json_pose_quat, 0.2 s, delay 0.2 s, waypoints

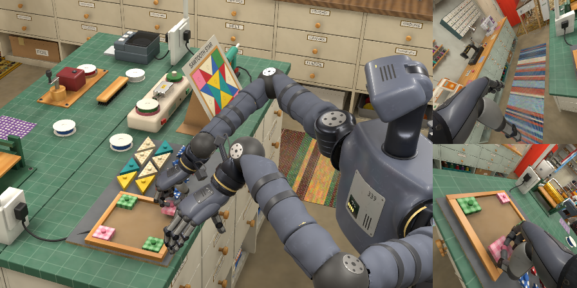R 468 -428 904, -4 0 -100, 97 -22 -4, 3, tips 18 33 106, 18 57 108, 7 45 62, -10 42 56, -22 42 51. L 537 -7 1171, 0 0 -100, -100 0 0, 96, tips 15 12 123, 21 -106 124, 4 -106 125, -13 -107 122, -28 -104 102. Camera 851 926 2064, -30 -78 -56, -94 35 1
{"right": {"position": [0.468, -0.428, 0.904], "rotation": [0.014, -0.781, -0.624, 0.014], "gripper": 0.003, "thumb": [0.018, 0.033, 0.106], "index": [0.018, 0.057, 0.108], "middle": [0.007, 0.045, 0.062], "ring": [-0.010, 0.042, 0.056], "little": [-0.022, 0.042, 0.051]}, "left": {"position": [0.537, -0.007, 1.171], "rotation": [0.000, 0.707, -0.707, 0.000], "gripper": 0.096, "thumb": [0.015, 0.012, 0.123], "index": [0.021, -0.106, 0.124], "middle": [0.004, -0.106, 0.125], "ring": [-0.013, -0.107, 0.122], "little": [-0.028, -0.104, 0.102]}}

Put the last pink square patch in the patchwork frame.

{"right": {"position": [0.467, -0.428, 0.894], "rotation": [0.014, -0.782, -0.624, 0.011], "gripper": 0.000, "thumb": [0.019, 0.042, 0.103], "index": [0.020, 0.048, 0.102], "middle": [0.007, 0.044, 0.063], "little": [-0.021, 0.041, 0.052]}, "left": {"position": [0.536, -0.007, 1.171], "rotation": [0.000, 0.708, -0.706, 0.000]}}
